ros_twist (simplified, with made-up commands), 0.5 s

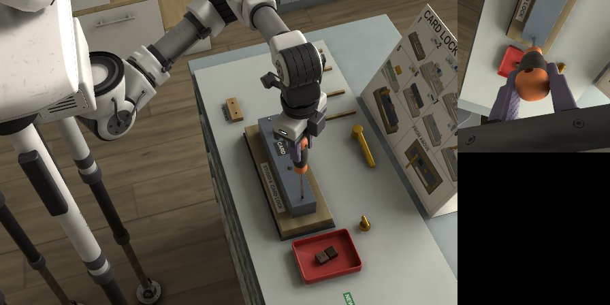R 605 -212 1123, 2 1 -100, 78 63 2, 31. Base. Camera 374 -912 2013, 8 64 -77, 97 -24 -10

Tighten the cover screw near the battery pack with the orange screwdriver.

twist: {linear: {x: 0.003, y: 0.001, z: -0.001}, angular: {x: 0.01, y: 0.02, z: -2.20}}
gripper: {position: 0.023}
cmd_vel: {linear: {x: 0.000, y: 0.000}, angular: {z: 0.000}}
